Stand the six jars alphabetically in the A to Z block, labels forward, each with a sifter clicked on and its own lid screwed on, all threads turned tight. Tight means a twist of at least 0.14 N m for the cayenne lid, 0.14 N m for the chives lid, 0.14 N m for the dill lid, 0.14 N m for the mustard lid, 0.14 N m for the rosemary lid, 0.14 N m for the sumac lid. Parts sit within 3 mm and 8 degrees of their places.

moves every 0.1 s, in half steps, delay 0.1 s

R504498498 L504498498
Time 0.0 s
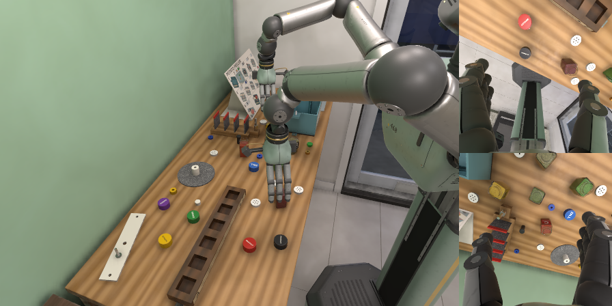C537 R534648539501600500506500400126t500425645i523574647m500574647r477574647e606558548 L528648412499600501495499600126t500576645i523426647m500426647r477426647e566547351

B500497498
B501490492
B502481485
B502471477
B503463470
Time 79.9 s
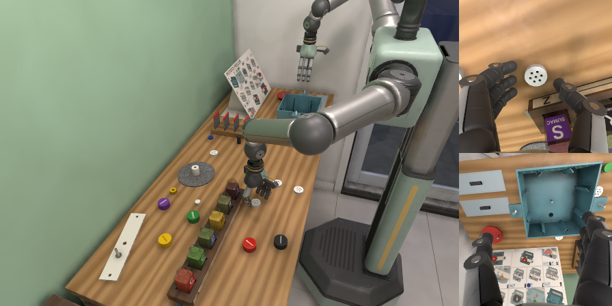C537 R592648607500600500464500407126t500425645i523574647m500574647r477574647e660548625 L516707450500600500428500431053t500536645i523465647m500464647r477464646e546598394

Lt500501500r500502500
Lm500501500
hold
Lt500498500i500502500m500502500r500501500
Lt500494500i500505500m500505500r500504500
Lt500491500i500508500m500509500r500508500
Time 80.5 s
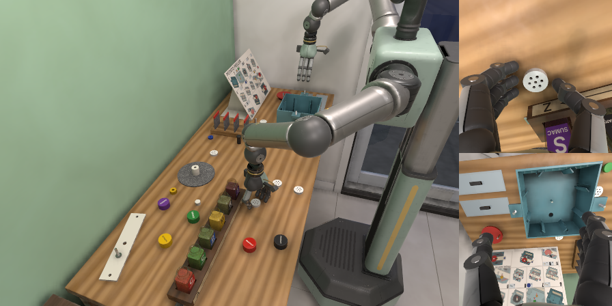C537 R592648607500600500464500407126t500425645i523574647m500574647r477574647e660548625 L516710450500600500428500431047t500533645i523469647m500468647r477468646e545599394

Lt500495500i500505500m500505500r500510500
Lt500495500i500505500m500505500r500505500
Lt500496500i500504500m500504500r500504500
Li500502500m500502500r500499500
Lt500496499m500503500r500501500
L502496499t500495499i500502500m500504499r500501500
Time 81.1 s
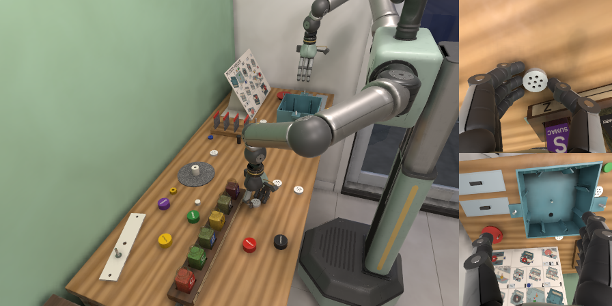C537 R592648607500600500464500407126t500425645i523574647m500574647r477574647e660548625 L516710450500600500428500431035t500527645i523476647m500474647r477476646e545599394

L502484499
L500468500m500505499
L496440496500506500500r500501500
L487414487500514500500m500506499r500501500
L467394470500530500500
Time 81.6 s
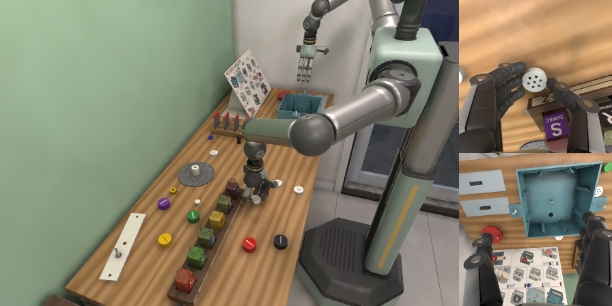C537 R592648607500600500464500407126t500425645i523574647m500574647r477574647e660548625 L516703449500600500427500432034t500525645i523478647m500473647r477477646e547597392

L448390455500548500500e516454487
L433400442499560498500
L425416435499568498500e503458505
L422446434500572500500e496464513
L419472433498574501500e487474522
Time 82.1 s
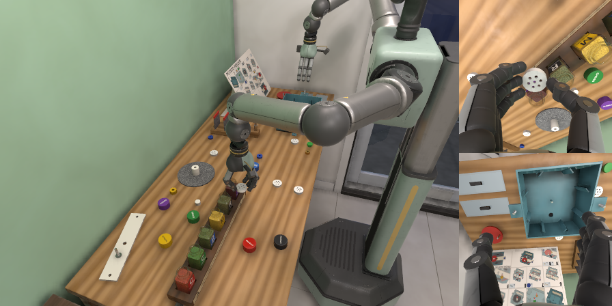C537 R592648607500600500464500407126t500425645i523574647m500574647r477574647e660548625 L498674435500600501402501478034t500525645i523478647m500474647r477478646e551584389

L425508435498570501500
L435534446499560503500
L453540461499544503500
L473534473500528500500
L490518489500514500500
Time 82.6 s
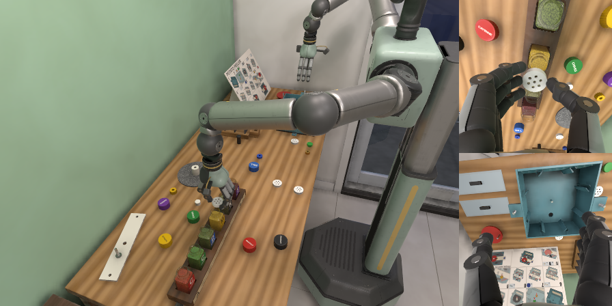C537 R592648607500600500464500407126t500425645i523574647m500574647r477574647e660548625 L481679420500600500405500531034t500525645i523478647m500474647r477478646e546585396

L501504497
L504498500499500503500
hold
hold
hold
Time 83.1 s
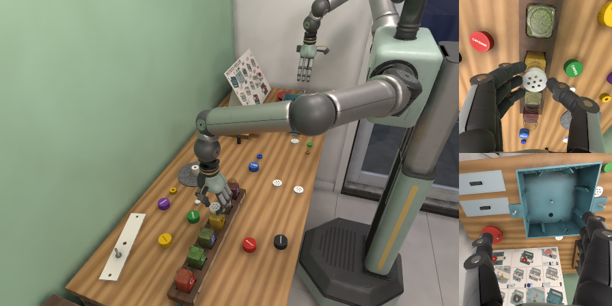C537 R592648607500600500464500407126t500425645i523574647m500574647r477574647e660548625 L480681419500600500406500535034t500525645i523478647m500474647r477478646e546585396

L501500502
L503504501499500498500
L503506501
L502506499
L502508499
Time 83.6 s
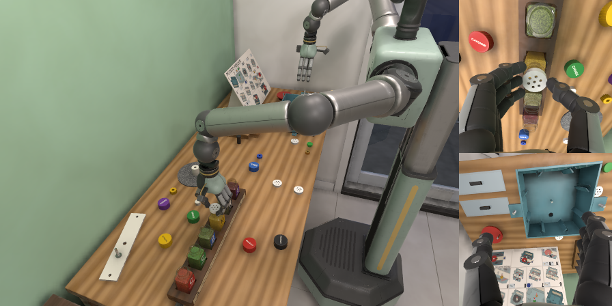C537 R592648607500600500464500407126t500425645i523574647m500574647r477574647e660547625 L480682419501600500406501535034t500525645i523478647m500474647r477478646e545586397

L503510501
L503508501
L503508501
L503508501
L503508501
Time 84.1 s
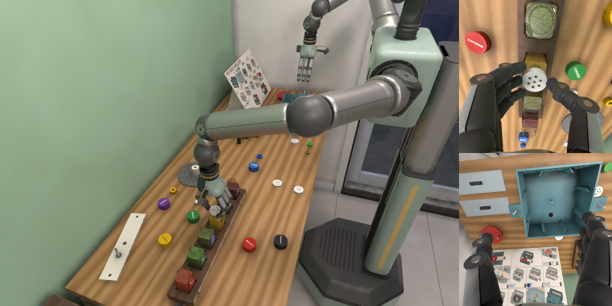C537 R592648607500600500464500407126t500425645i523574647m500574647r477574647e660547625 L480685419501600500406501535034t500525645i523478647m500474647r477478646e544587397

L503498501
hold
L502498499
hold
hold
hold
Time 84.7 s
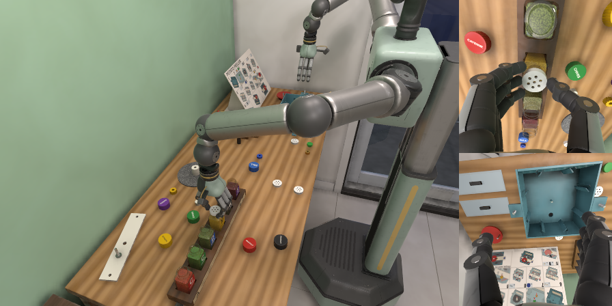C537 R592648607500600500464500407126t500425645i523574647m500574647r477574647e660547625 L480685419501600500406501535034t500525645i523478647m500474647r477478646e544587397

Lt500498500m500505499
L502500499t500499500m500502500
Lt500501500m500499500
L503500501i500499500r500499500
L503498501t500501500i500498500m500499500r500498500
L503496501t500501500m500499500
L502488499t500504500i500496500m500497500r500496500
L504482498t500507500i500492500m500494500r500493500
L503478501t500507500i500491500r500492500
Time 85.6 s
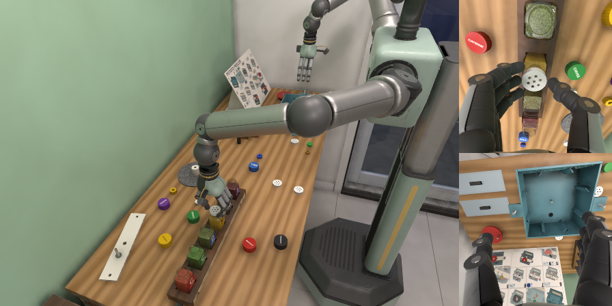C537 R592648607500600500464500407126t500425645i523574647m500574647r477574647e660547625 L480684419501600500406501535042t500529645i523474647m500470647r477474646e545586397

L499478503m500497499
L487486506r500496500
L476494510t500502500
L472500512
L474500511
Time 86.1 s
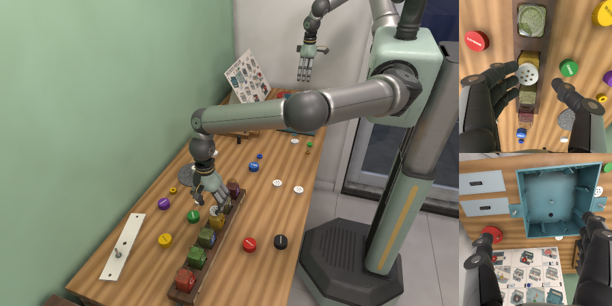C537 R592648607500600500464500407126t500425645i523574647m500574647r477574647e660547625 L475681421501600500406501535050t500534645i523467647m500467646r477467646e542585402

L485506505
L496512502501500502500
L503518501
L504522500
L504528498
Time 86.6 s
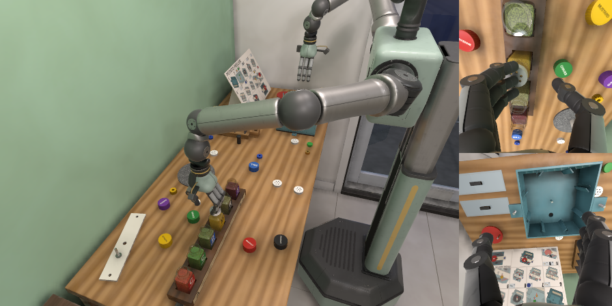C537 R593648607500600500464500407126t500425645i523574647m500574647r477574647e660547625 L473683422500600500406500535049t500534645i523468646m500468646r477468646e540587405

L502530499m500499501r500499501
Lr500498502
Li500498502m500498502
Li500498503m500498503r500501500
Li500498503r500501499
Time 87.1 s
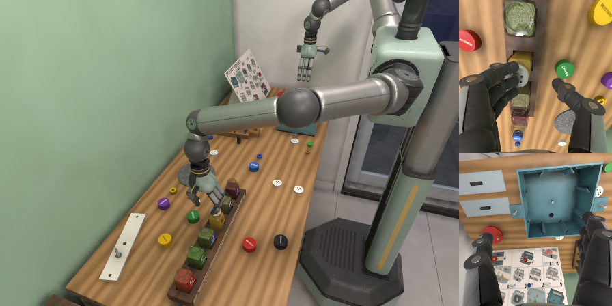C537 R593648608500600500464500407126t500425645i523574647m500574647r477574647e660547625 L473683422502600499406502535049t500534645i523468645m500468645r477466647e539587406

Li500497503
L501520497m500498503
L501504497i500497503m500498503
L506484499m500498503
L517458507
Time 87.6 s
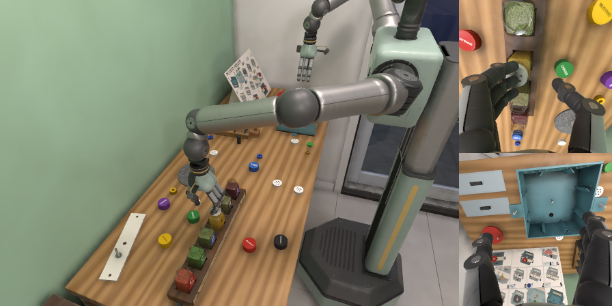C537 R592648608500600500464500407126t500425645i523574647m500574647r477574647e660548625 L472683422502600499406502535050t500534645i523467648m500467647r477467646e539587407

L536446522i500500499m500501500
L564462546i500502498m500501498
L586486564e525488465
L594496576
L598500578
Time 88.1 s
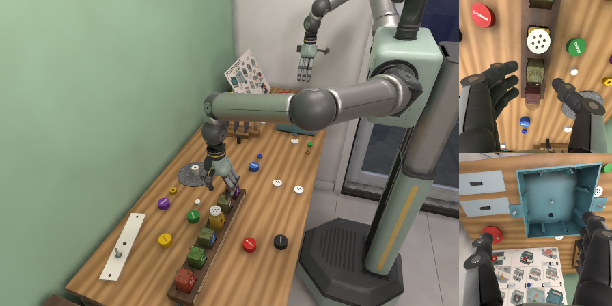C537 R592648607500600500464500407126t500425645i523574647m500574647r477574647e660548625 L490675436499600500406500535050t500534645i523467647m500467647r477467646e547582395

L600502579
L602500578
L602502578m500501500e493492513
L602518578
L598546578
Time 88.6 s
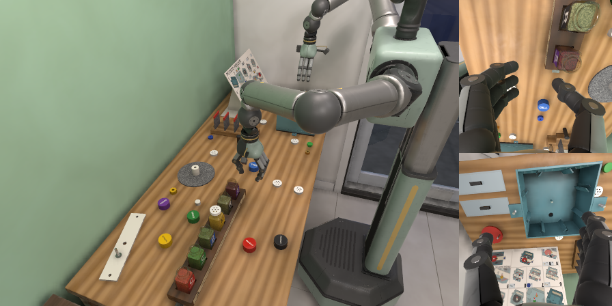C537 R592648607500600500464500407126t500425645i523574647m500574647r477574647e660548625 L517677457499600500406499535050t500534645i523467647m500467647r477467646e547582395

L598576578
L592596572500500500500
L580594561e456544573
L560570544e469534558
L534536523e484520535
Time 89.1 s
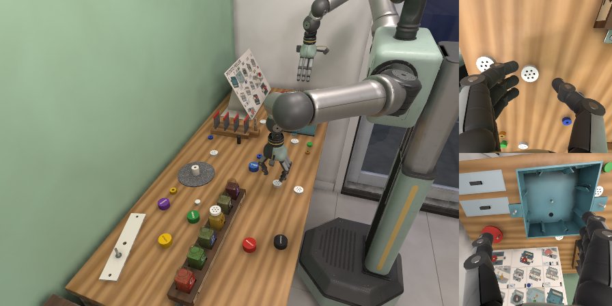C537 R592648607500600500464500407126t500425645i523574647m500574647r477574647e660548625 L539699475500600499406500535049t500534645i523467647m500467647r477467646e536591412

L514514506
hold
hold
hold
L500498500
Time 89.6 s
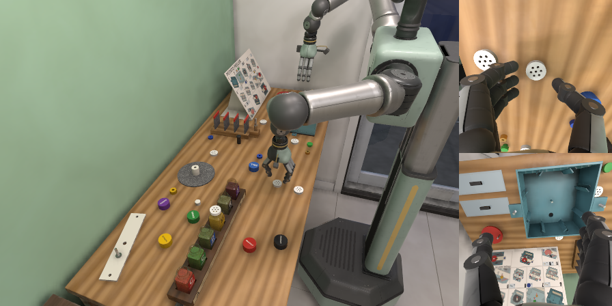C537 R592648607500600500464500407126t500425645i523574647m500574647r477574647e660547625 L541701476500600500406500535049t500534645i523467647m500467647r477467646e535593413

L502500499
L502514499
L502530499
L500538500
L500538500
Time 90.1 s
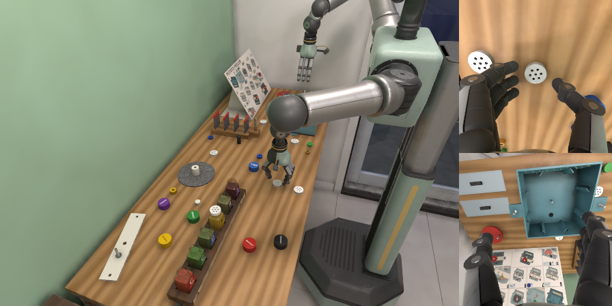C537 R592648607500600500464500407126t500425645i523574647m500574647r477574647e660547625 L541707476500600500406500535049t500534645i523467647m500467647r477467646e535596415

L502524499
hold
hold
hold
Lt500499500i500501500m500502500r500501500
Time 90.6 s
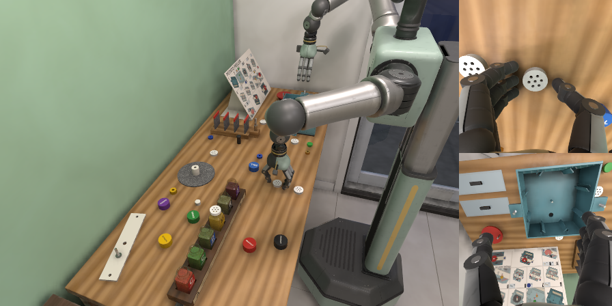C537 R592648607500600500464500407126t500425645i523574647m500574647r477574647e660547625 L541710476500600500406500535049t500534645i523467647m500467647r477467646e534598415

Lt500495500i500505500m500505500r500504500
Li500508500m500505500r500508500
L502500499t500495500i500505500m500505500r500509500
Lt500495500i500505500m500505500r500504500
Lt500495500i500505500m500505500r500504500
Lt500498500i500501500m500501500r500499500
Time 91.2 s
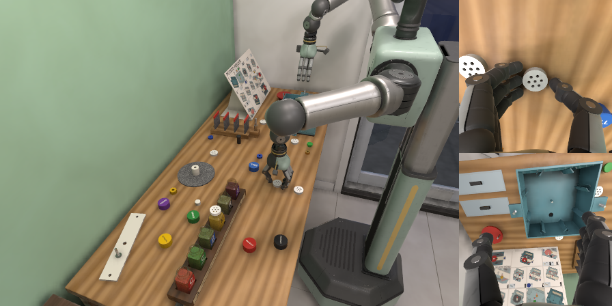C537 R592648607500600500464500407126t500425645i523574647m500574647r477574647e660547625 L541710477500600500406500535037t500529645i523474647m500474647r477475646e534598415

Lt500497499i500501499m500502499r500502500
L501496497t500497499
L501484497i500501500m500503499
L499466498
L492432488
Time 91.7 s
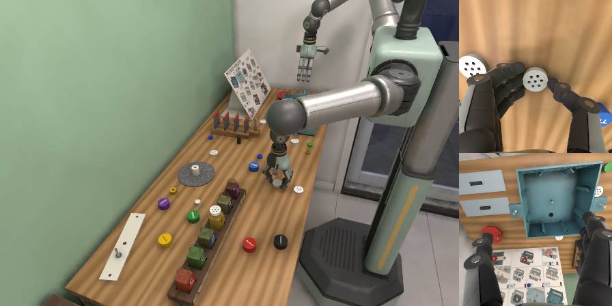C537 R592648607500600500464500407126t500425645i523574647m500574647r477574647e660547625 L541708476500600500406500535035t500527645i523476646m500474646r477477646e535596414

L478402475e522442455
L458388452e537438436
L440388430e551448418
L425408414e553466424
L419438406499500498500t500497500r500501500
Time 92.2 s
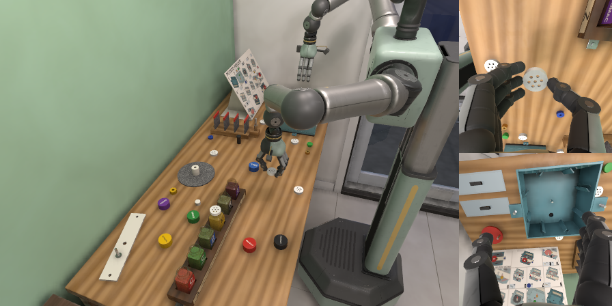C537 R592648607500600500464500407126t500425645i523574647m500574647r477574647e660548625 L529681464499600501406499535035t500527645i523477646m500474646r477477646e546583395

L419468406i500501500m500504500
L418488409
L417498407t500496499m500505499r500501500
L417500407i500501500r500501500e508504489
L419500406i500501500e500498500
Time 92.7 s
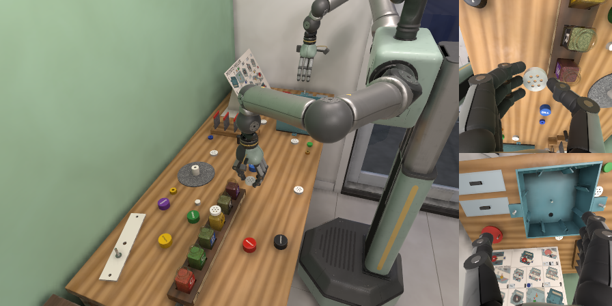C537 R592648607500600500464500407126t500425645i523574647m500574647r477574647e660548625 L509675441501600500406500535035t500526645i523477646m500474647r477478646e553585387

L420500408m500505499r500501500e493498508
L417500407e486500516
L418500409e476498528
L423506413e468500539
L428512420e460506549
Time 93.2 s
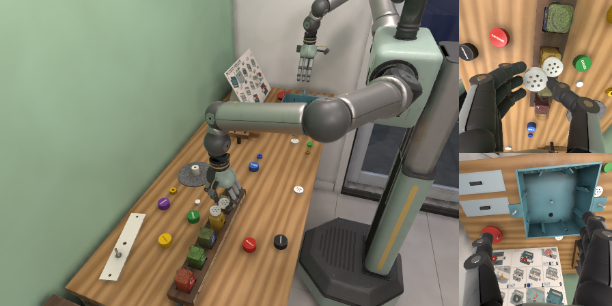C537 R592648607500600500464500407126t500425645i523574647m500574647r477574647e660548625 L484675413501600500406501535034t500526645i523478646m500474647r477479646e549584391

L445522440
L467528461
L487520482
L497506495
hold
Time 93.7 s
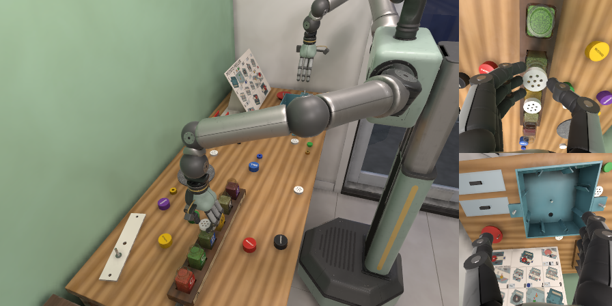C537 R592648607500600500464500407126t500425645i523574647m500574647r477574647e660548625 L473681401501600500406501535034t500526645i523478646m500474647r477479646e544587398

hold
hold
hold
L504498503
hold
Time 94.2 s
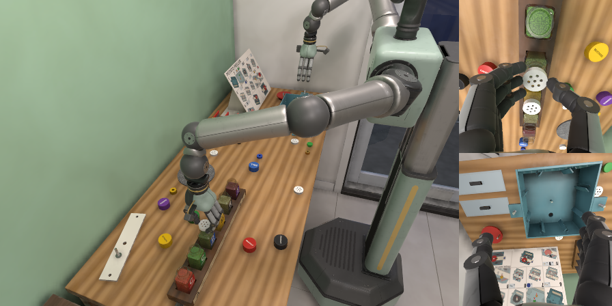C537 R592648607500600500464500407126t500425645i523574647m500574647r477574647e660547625 L473681401500600500406500535034t500526645i523478646m500474647r477479646e544587398

L504498503
hold
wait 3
L503502501
L503506501499500498500
L503506501
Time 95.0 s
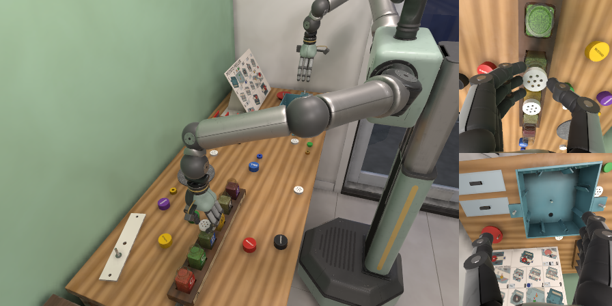C537 R592648607500600500464500407126t500425645i523574647m500574647r477574647e660547625 L473682401501600499406501535034t500526645i523478646m500474647r477479646e543588399

L502506499
L502508499
L503508501
L503508501
L503508501
